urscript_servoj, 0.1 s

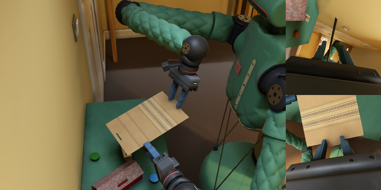R joints 103 9 -75 120 -91 98 90, 495 206 215, 31 13 -94, 37 -93 0, 38. L joints 18 29 25 122 -71 82 68, 620 381 171, 37 -93 0, 16 6 98, 40. Torso joints 455. Camera 719 1082 1008, -9 -76 -65, -99 15 -3
servoj([1.8012, 0.1490, -1.3099, 2.0966, -1.5803, 1.7124, 1.5679]) # right
rq_move(166) # right
servoj([0.3158, 0.5078, 0.4396, 2.1302, -1.2383, 1.4314, 1.1928]) # left
rq_move(162) # left
set_torso([0.455])

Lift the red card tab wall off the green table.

servoj([1.8011, 0.1495, -1.3101, 2.0971, -1.5813, 1.7124, 1.5680]) # right
rq_move(189) # right
servoj([0.3163, 0.5000, 0.4314, 2.1326, -1.2439, 1.4218, 1.1956]) # left
rq_move(204) # left
